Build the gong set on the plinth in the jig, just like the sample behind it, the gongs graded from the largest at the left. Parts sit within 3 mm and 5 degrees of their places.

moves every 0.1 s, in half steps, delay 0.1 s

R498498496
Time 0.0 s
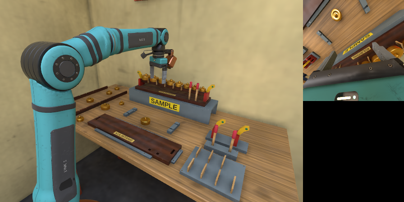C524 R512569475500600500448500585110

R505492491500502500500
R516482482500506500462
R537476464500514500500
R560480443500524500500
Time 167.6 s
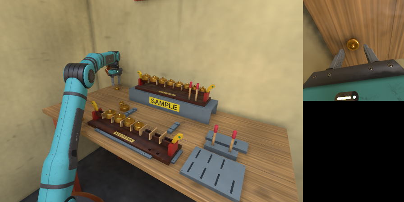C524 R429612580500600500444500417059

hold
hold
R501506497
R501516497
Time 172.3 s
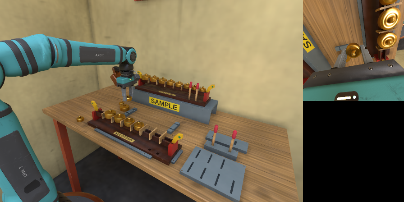C524 R473590450499600501444500417042

R563490368
R565494369
R566496371
R566500371
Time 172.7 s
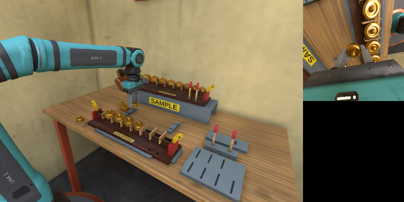C524 R484589429499600501444500417042

R569506372
R566514380
R561526393
R545536417
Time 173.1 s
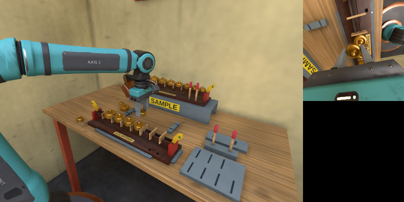C524 R495591408499600501444501417042

R529542446
R516536471
hold
hold
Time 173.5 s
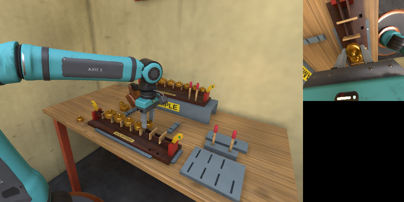C524 R500598400500600500443500417042

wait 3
R498498501
R498500501
hold
R498500501
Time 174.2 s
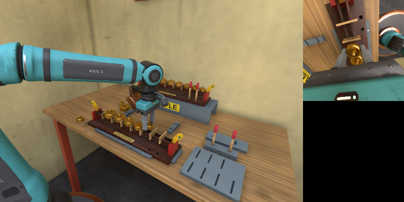C524 R500598400500600500444500417042

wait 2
R497500499
R499506498
R499512498
R499516498
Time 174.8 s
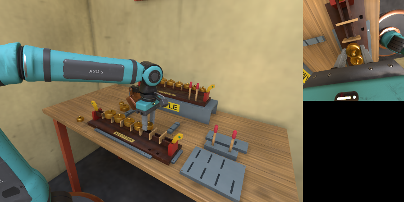C524 R500599400500600500444500417042

R497518499
R497518499
R498518501
R500516500
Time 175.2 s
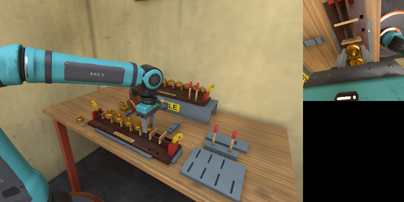C524 R500602400500600500444500417042

hold
R499504498
hold
hold
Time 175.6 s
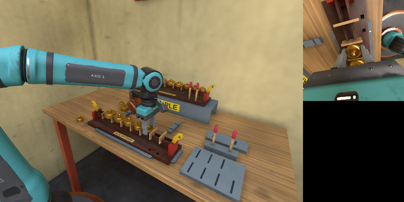C524 R500604400500600500444500417042

R497502499500500500511
hold
R497500499
hold
